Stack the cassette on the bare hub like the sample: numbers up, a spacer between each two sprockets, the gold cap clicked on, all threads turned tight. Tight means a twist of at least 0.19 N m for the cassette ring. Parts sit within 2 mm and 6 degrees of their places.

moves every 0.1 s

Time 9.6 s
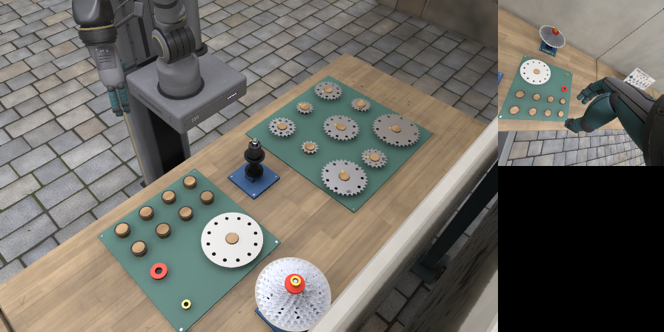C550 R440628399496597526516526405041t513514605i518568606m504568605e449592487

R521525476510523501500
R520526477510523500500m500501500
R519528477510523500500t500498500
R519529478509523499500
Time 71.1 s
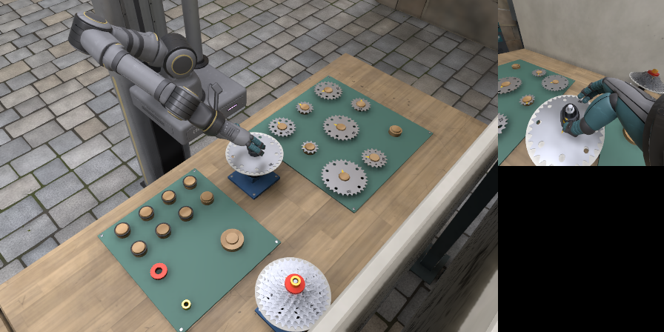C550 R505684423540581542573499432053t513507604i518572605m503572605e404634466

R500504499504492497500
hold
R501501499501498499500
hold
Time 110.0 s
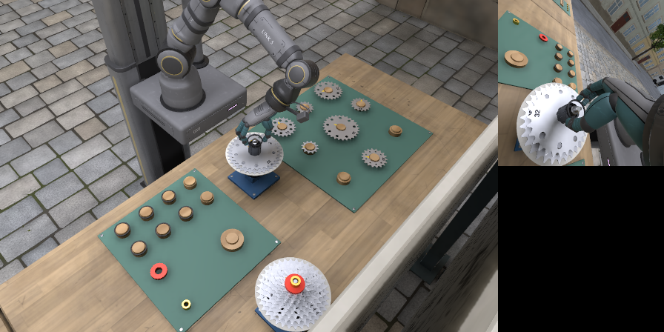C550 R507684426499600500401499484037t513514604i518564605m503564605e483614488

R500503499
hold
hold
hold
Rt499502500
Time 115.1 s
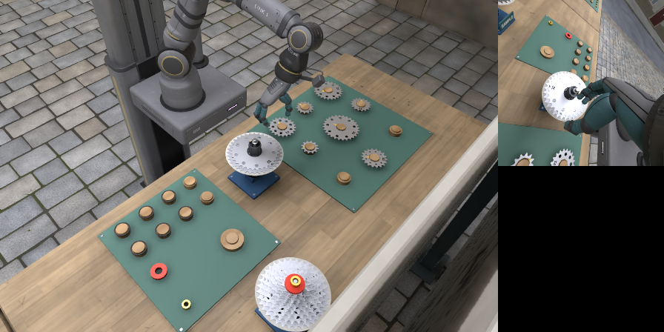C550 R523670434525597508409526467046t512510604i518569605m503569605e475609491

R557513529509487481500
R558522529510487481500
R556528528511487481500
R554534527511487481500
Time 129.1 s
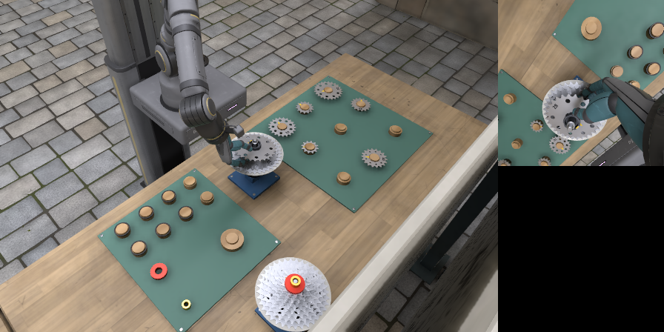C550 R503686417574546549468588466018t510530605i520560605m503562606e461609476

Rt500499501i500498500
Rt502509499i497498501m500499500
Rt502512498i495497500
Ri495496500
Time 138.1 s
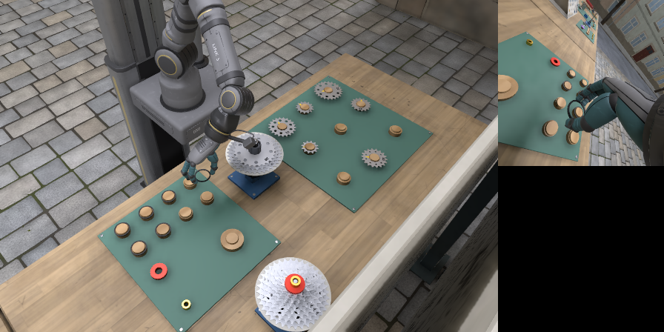C550 R474691401499600499413499451037t512514605i518563606m503564606e470609483

R549461535
R552466537
R553472538
R553479538
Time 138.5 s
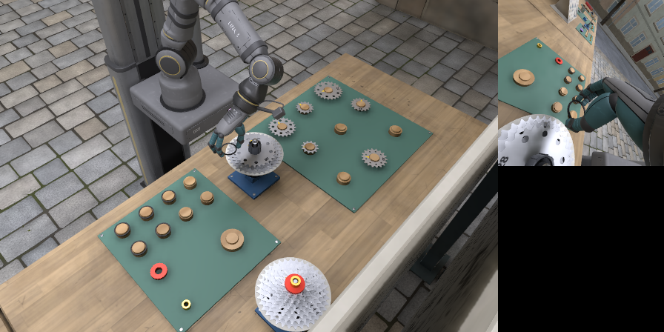C550 R492678415499600499413499451037t512514605i518563606m503564606e467607488

R549488535
R541499530
R530509521
R518516513
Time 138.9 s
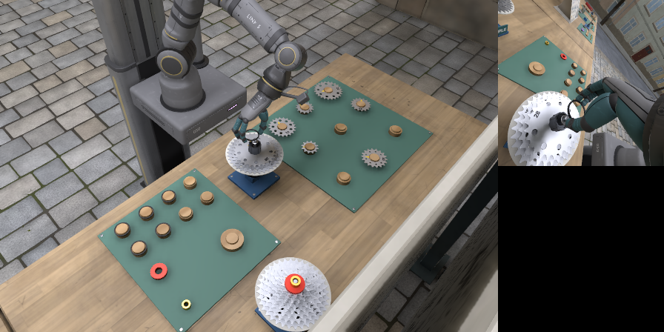C550 R506678424499600499413499451037t512514605i518563606m503564606e471608490

R509519506
R503519502
R500518500
R500514499
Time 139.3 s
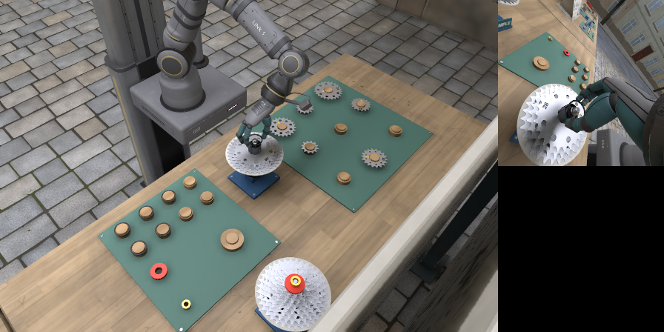C550 R507684425499600499413499451037t512514605i518563606m503564606e474609490

hold
hold
hold
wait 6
R499500498502500496500
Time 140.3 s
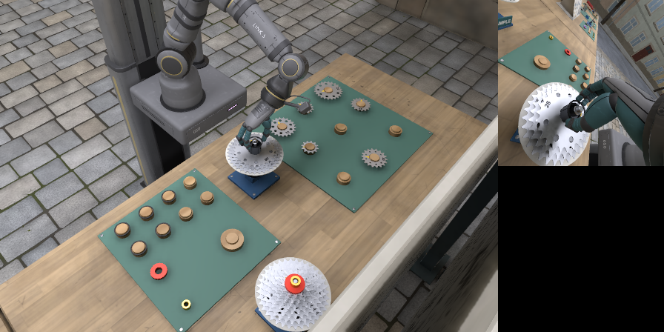C550 R507685425499600499413499451037t512514605i518563606m503564606e475610490

R498501497504500491500
R497502497505500491500
R498503498504500493500
R500502499
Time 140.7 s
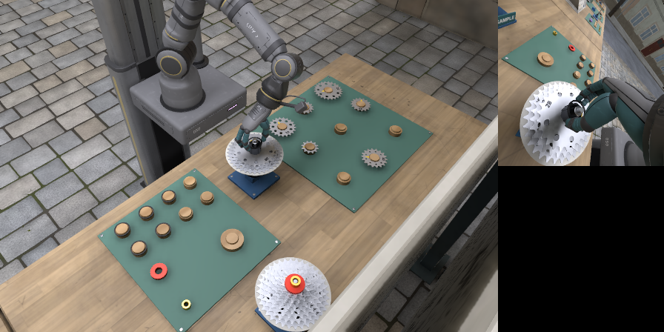C550 R507686425508600504413508451037t512514605i518563606m503564606e472609489

R501502500
R501502501499500501500
R501502501498500503500
R501503500496500507500
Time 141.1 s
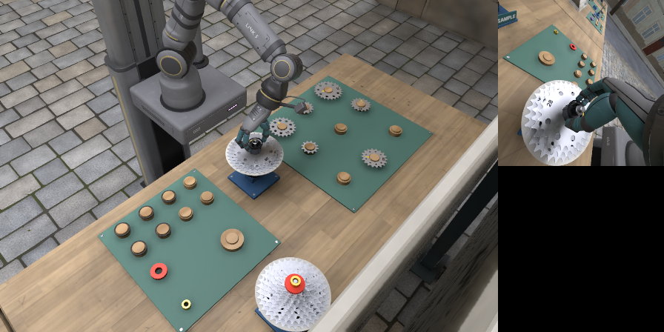C550 R507687425508600503413508451037t512514605i518563606m503564606e472609489

R501505500495500509500
R501507500495500508500
R501509500497500505500
R500509499
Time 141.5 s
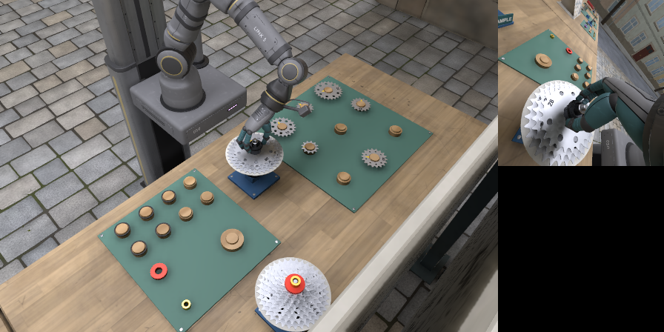C550 R507689425499600498413498451037t512514605i518563606m503564606e476610489

R500509499
hold
hold
hold
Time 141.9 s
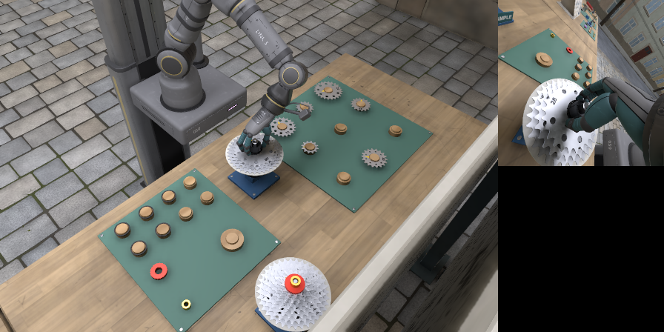C550 R507691425498600498413498451037t512514605i518563606m503564606e478611489

hold
Rt500501500i500499500m500500499
Ri500499500m500500499
Rt500499500i500501500m500501500
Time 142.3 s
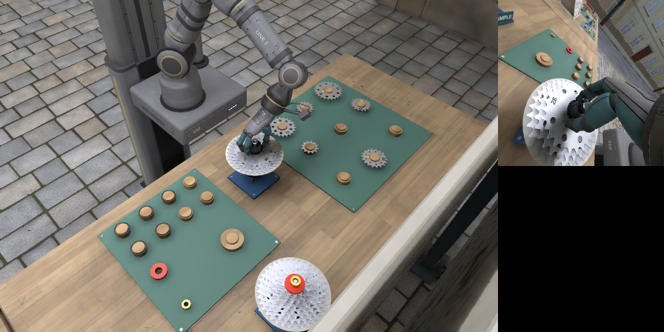C550 R507691425499600498413498451037t512514605i518563606m503565605e478611489

Ri500502500m500501501
Rt500498500i500503500m500502501
Rt500497500i500503500m500503500
Rt500496500i500505500m500504500
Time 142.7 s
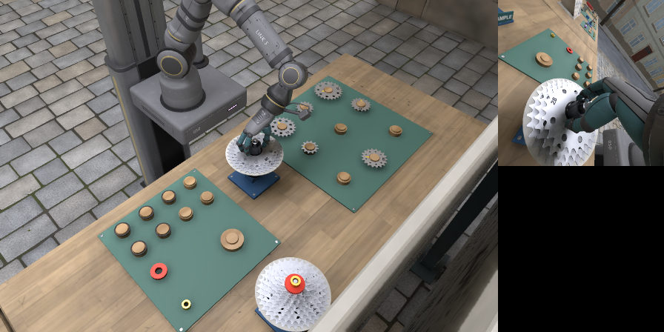C550 R507691425499600498413498451041t512512605i518566606m503567606e478611489

hold
hold
hold
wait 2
R500493500i500499500
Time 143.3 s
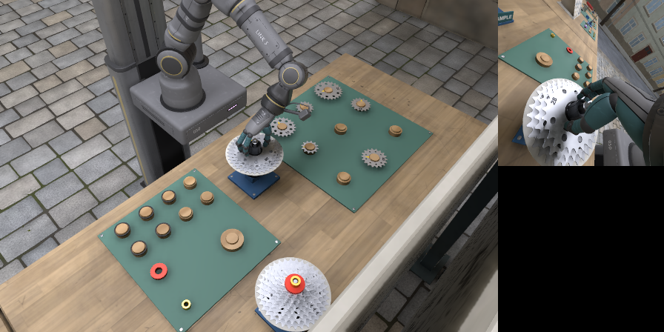C550 R507691425499600498413498451048t512509605i518570606m503570606e478611489

R500484501501499499500
R503470504502497497500
R506459508504495494500
R515453518506492491500
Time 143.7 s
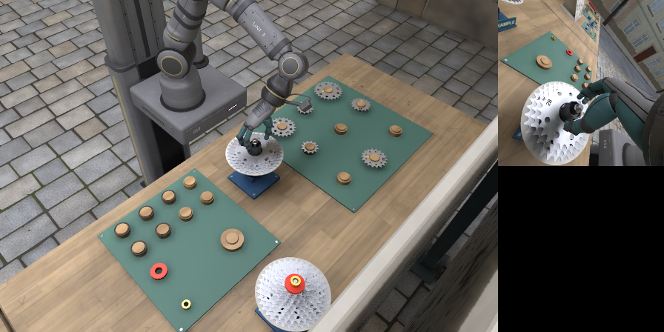C550 R508683426501600500414501449048t512509605i518569606m503570606e473609490

R522454528508489489500
R531463539509487488500
R537474546510487488500
R542486551511487488500
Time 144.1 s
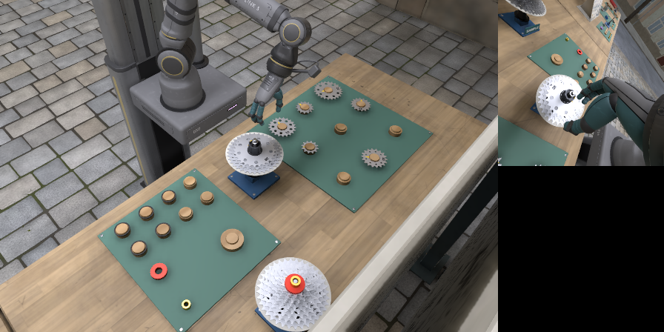C550 R516671436512599508421515440048t512509605i518569606m503570606e465606493

R545496553512487488500m500499500
R545504554513486488500
R545510554513486488500
R544515553513486488500
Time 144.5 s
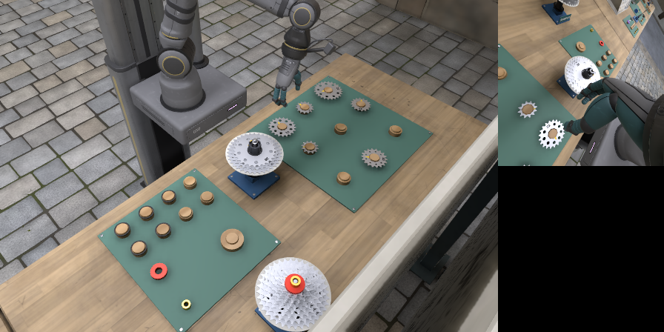C550 R531670454523595523434533432047t512509605i518569606m503569606e465606495

R544519552513486489500
R543523551514487490500
R543526550515487490500
R543529550515487491500
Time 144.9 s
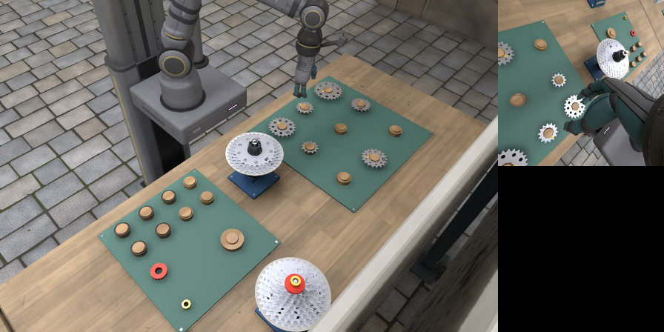C550 R547677474529585543452552429047t512509605i518569606m503569606e471607496

R542531549515486491500
R542534548515486492500
R541536547516486492500
R540539545516487493500
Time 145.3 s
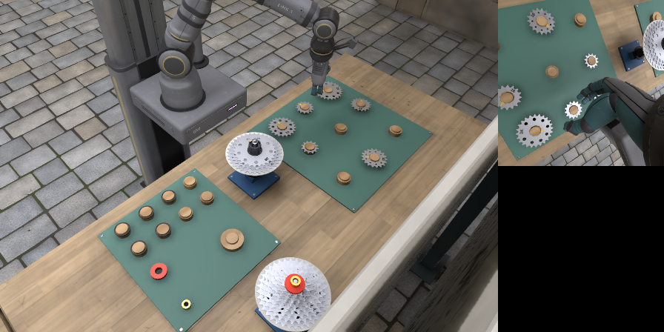C550 R561687491528574561469567433047t512509605i518569606m503569606e481612496

R538541543516488493500
R533541537513490495500
R528539531510492496500
R519533521507495497500
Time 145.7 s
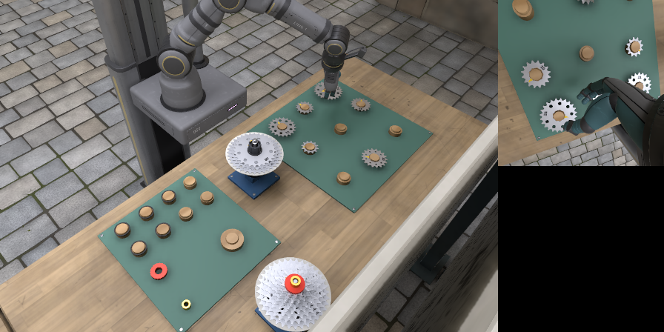C550 R573700505523562575481578441047t512509605i518569606m503569606e492620495

R511526512504497498500
R505515505
hold
hold
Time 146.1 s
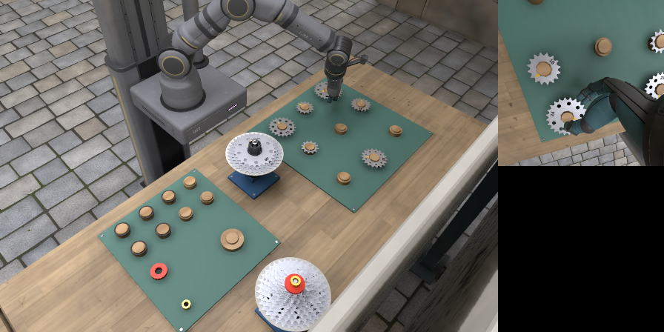C550 R576706508522559578484581443047t512509605i518569606m503569606e496624495

hold
R499500499
hold
Rt502512500i500502500m500502500
Rt502518501
Rt504528495
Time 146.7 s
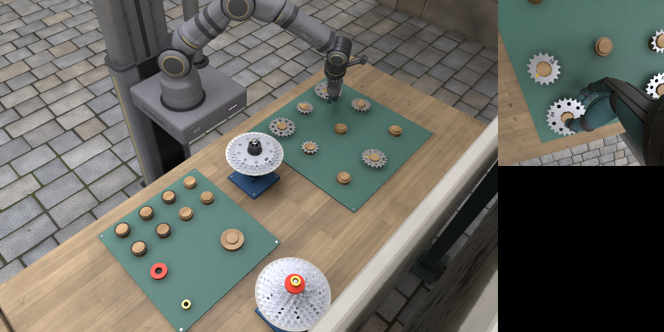C550 R576707508522559578484581443040t513517605i518570606m503570606e496624495

Rt504528493
Rt504528490
Rt503520492
Rt502512494
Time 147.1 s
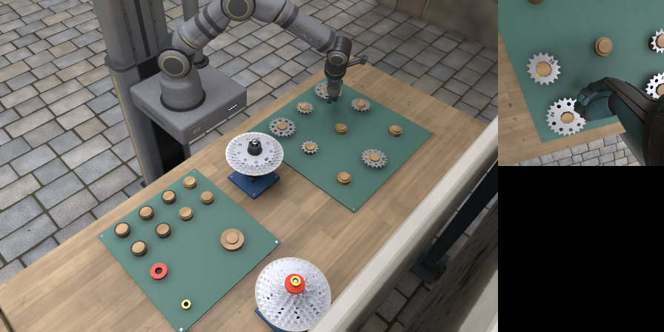C550 R576707508522559578484581443010t518548597i518571606m503571606e496624495

hold
hold
hold
R500507500
R500514501
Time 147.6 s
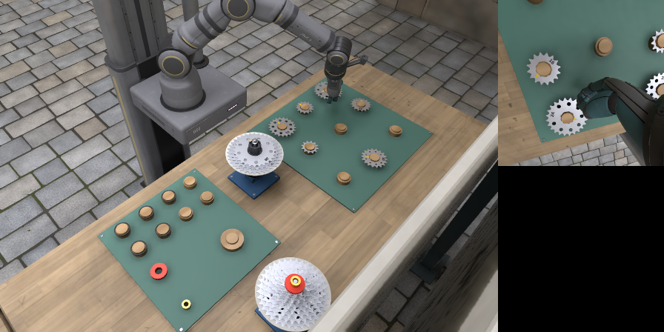C550 R576707508522559578484581443004t519554594i518571606m503571606e497624495

R500519502
R500518503
R499514504
R499510505
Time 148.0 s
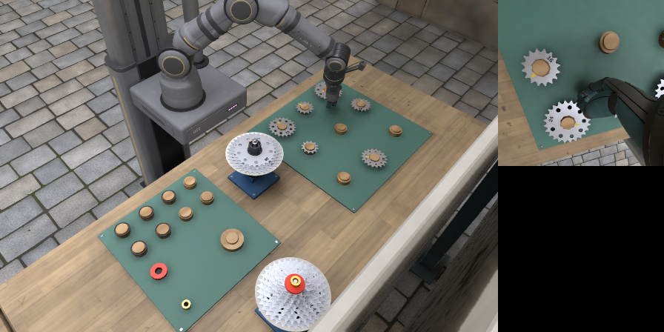C550 R576713509522559578484581443004t519554594i518571606m503571606e499626495

R499505508
R499502510501500500500
R499499511505500498500
R499498510510500497500m500500499
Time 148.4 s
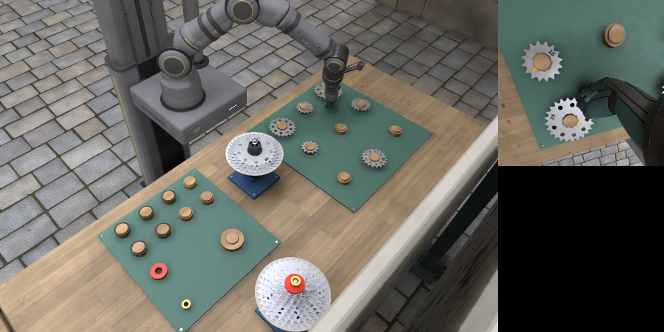C550 R576715512522558578484582444004t519554594i518571606m503571606e499627495

R498497508514500496500
R498497506515500496500
R498497504511500497500
R499498501507500498500
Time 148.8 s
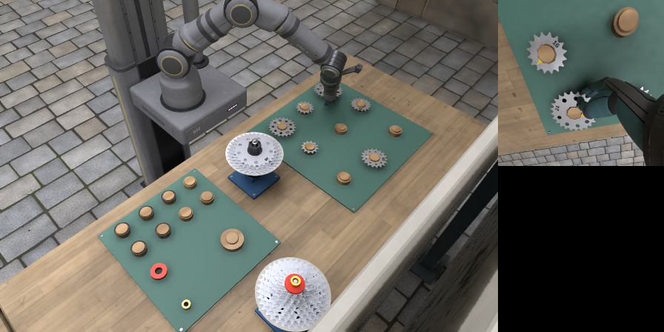C550 R576713515524545586488589457004t519554594i518571606m503571605e498627491

hold
hold
R500499499500500500500
hold
hold
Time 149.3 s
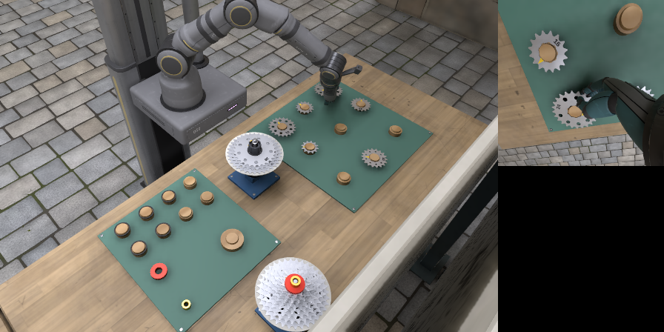C550 R576713515525542587488591459004t519554594i518571606m503571605e498627490

hold
Ri500489499m500490500
hold
hold
Ri499494500m500495500
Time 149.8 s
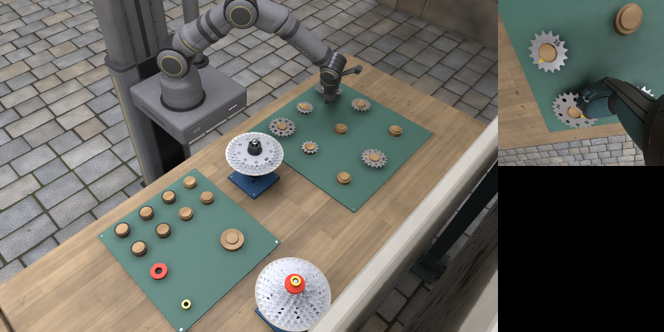C550 R576713515525543587488590459000t519553594i518563605m503563605e498627490

Rt499502499i499492500m501494500
Rt498503499i499490500m501494500
Rt498504498i499489499m501494500
Rt498506497m500496500
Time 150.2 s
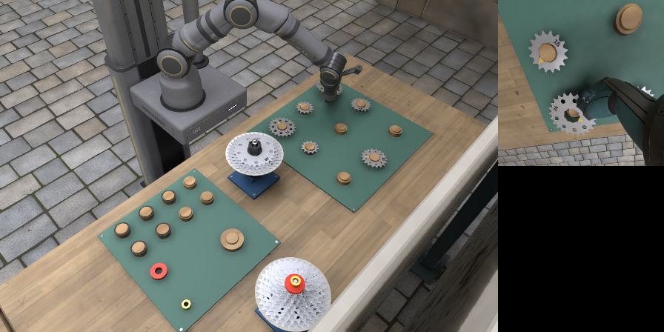C550 R576713515525543587488590459000t518552595i517559606m504559606e498627490

Rt498507495i500491497m500499499
hold
hold
hold
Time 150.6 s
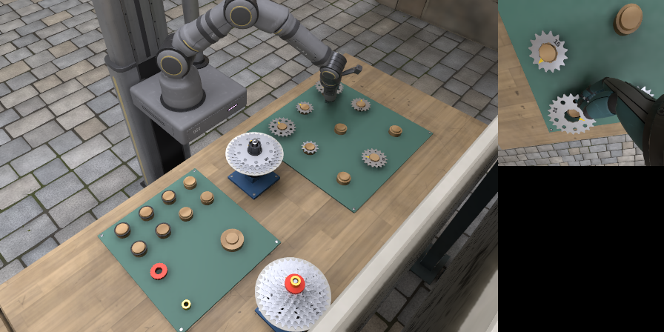C550 R576713515525543587488590459000t516553594i517559605m504560606e498627490

hold
R499497500
R499493500
R499488499503500499500
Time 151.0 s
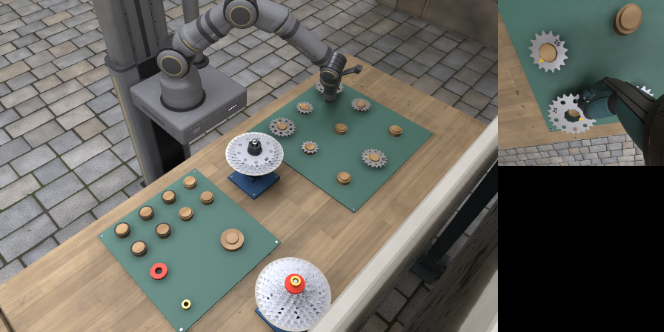C550 R576713515525543587488590459000t516554594i517559605m504561606e498627490

R499484498505500499500
R499481497507500498500
R499480498507500498500
R499485498
